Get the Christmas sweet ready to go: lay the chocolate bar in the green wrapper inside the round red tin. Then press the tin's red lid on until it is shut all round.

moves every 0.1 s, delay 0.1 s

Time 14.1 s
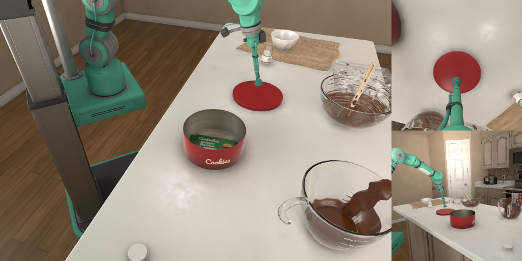C541 R562651493525597496479509597040e456539509

R500499500500500500460
R500502500500500504500
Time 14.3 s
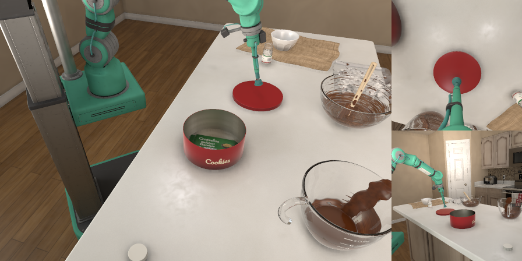C541 R562651493524597496479509597040e456539509

R500508499501500510500
R501515499502500514500
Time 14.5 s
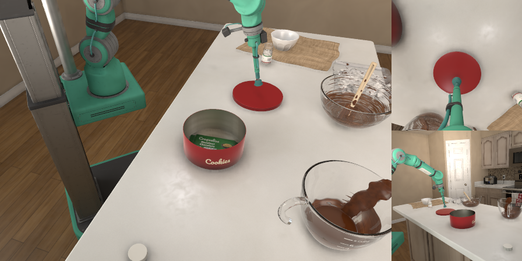C541 R562652493520598497479508597040e458540509

R501518499502500514500
R500517499502500511500
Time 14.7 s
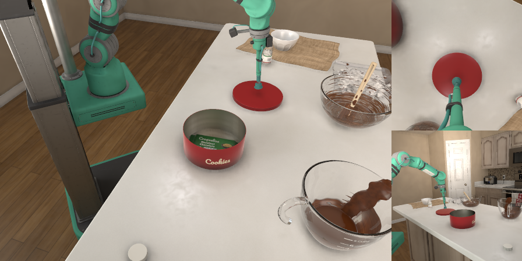C541 R563656493509600498478504598000e465544508

R499514500501500507500
R499510500500500504500
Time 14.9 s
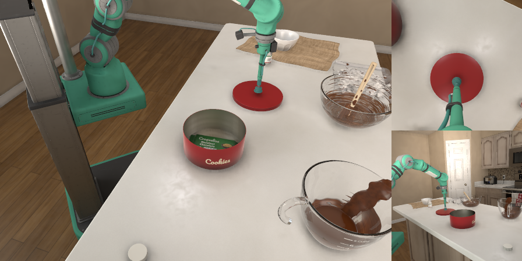C541 R563660492502600500478501598000e471548507

R499506500
R500502500
